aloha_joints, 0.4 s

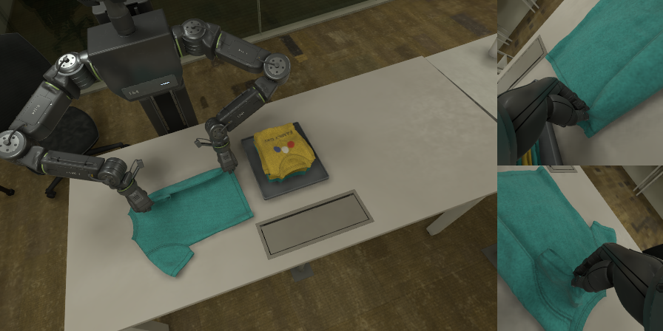R joints 77 48 -99 112 62 -61 54, 460 -132 87, -32 -3 -95, 90 32 -31, 0, tips 12 34 105, 18 44 106, 2 40 107, -10 38 103, -23 40 92. L joints 71 53 -106 124 41 -71 89, 388 167 39, -31 -2 -95, -95 -8 31, 0, tips 12 -35 105, 19 -44 106, 3 -42 106, -11 -38 102, -23 -40 92. Torso joints 708. Base. Camera 1035 148 997, -54 10 -83, 31 94 -10
[1.234, 0.920, -1.845, 2.171, 0.724, -1.236, 1.555, 0.00, 0.012, -0.035, 0.105, 0.019, -0.044, 0.106, 0.003, -0.042, 0.106, -0.011, -0.038, 0.102, -0.023, -0.040, 0.092, 1.349, 0.831, -1.729, 1.949, 1.078, -1.060, 0.943, 0.00, 0.012, 0.034, 0.105, 0.018, 0.044, 0.106, 0.002, 0.040, 0.107, -0.010, 0.038, 0.103, -0.023, 0.040, 0.092, 0.708, 0.000, 0.000, 0.000]

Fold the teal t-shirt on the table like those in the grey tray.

[1.218, 0.899, -1.846, 2.109, 0.720, -1.203, 1.536, 0.01, 0.018, -0.071, 0.082, 0.015, -0.021, 0.094, 0.004, -0.031, 0.100, -0.011, -0.039, 0.102, -0.023, -0.040, 0.092, 1.289, 0.738, -1.764, 1.738, 1.075, -0.932, 0.844, 0.00, 0.018, 0.071, 0.083, 0.016, 0.021, 0.094, 0.005, 0.028, 0.099, -0.010, 0.039, 0.103, -0.023, 0.040, 0.092, 0.708, 0.000, 0.000, 0.000]
